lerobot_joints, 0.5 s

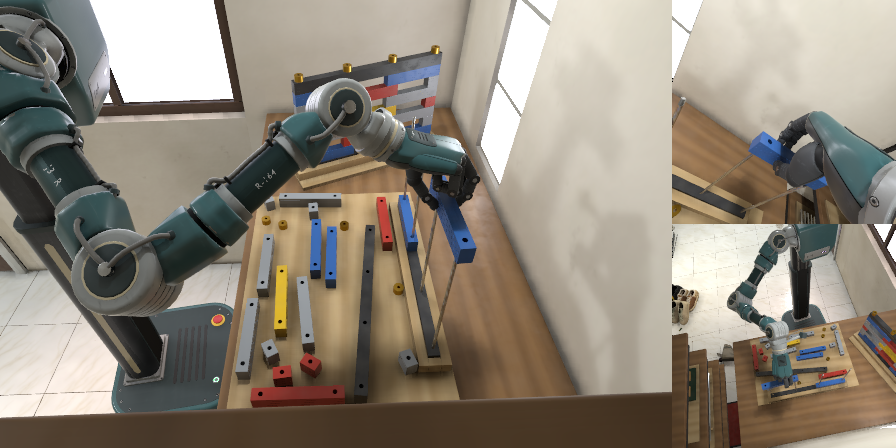R joints 45 53 -30 100 32 -70 33, 653 -337 316, 29 -13 -95, 94 -12 31, 18, tips 14 30 124, 24 63 125, 7 64 125, -10 43 55, -22 42 51. Torso joints 770. Base. Camera 417 -797 743, 11 71 -70, 99 -17 -2
{"j1.pos": 44.7, "j2.pos": 53.2, "j3.pos": -29.6, "j4.pos": 99.8, "j5.pos": 32.0, "j6.pos": -69.6, "j7.pos": 32.8, "grip.pos": 19, "thumb_x.pos": 13.6, "thumb_y.pos": 30.1, "thumb_z.pos": 123.8, "index_x.pos": 23.6, "index_y.pos": 63.1, "index_z.pos": 124.6, "middle_x.pos": 6.7, "middle_y.pos": 64.1, "middle_z.pos": 125.0, "ring_x.pos": -9.7, "ring_y.pos": 43.3, "ring_z.pos": 55.4, "little_x.pos": -22.1, "little_y.pos": 41.8, "little_z.pos": 50.9, "t1.pos": 769.6, "forward.pos": 0.0, "left.pos": 0.0, "turn_left.pos": 0.0}

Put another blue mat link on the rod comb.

{"j1.pos": 42.8, "j2.pos": 53.1, "j3.pos": -29.7, "j4.pos": 99.4, "j5.pos": 30.8, "j6.pos": -67.6, "j7.pos": 33.5, "grip.pos": 4, "thumb_x.pos": 15.4, "thumb_y.pos": 46.2, "thumb_z.pos": 119.7, "index_x.pos": 22.9, "index_y.pos": 57.4, "index_z.pos": 123.3, "middle_x.pos": 6.3, "middle_y.pos": 56.9, "middle_z.pos": 122.4, "ring_x.pos": -9.8, "ring_y.pos": 43.5, "ring_z.pos": 55.3, "little_x.pos": -21.7, "little_y.pos": 41.8, "little_z.pos": 50.8, "t1.pos": 769.6, "forward.pos": 0.0, "left.pos": 0.0, "turn_left.pos": 0.0}
